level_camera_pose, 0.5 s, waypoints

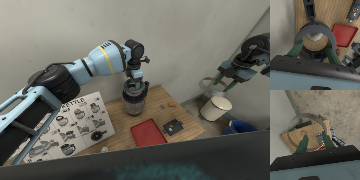R 450 336 353, 1 100 1, 35 0 -94, 46. L -3 379 409, 1 100 -2, 37 -2 -93, 75. Base. Camera 637, 0 72 70, 100 0 0
R613584338501600501535500406046 L499595352501600498537498407075 B500500500

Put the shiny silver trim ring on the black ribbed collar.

R612584338 L499596352501600499537499407110
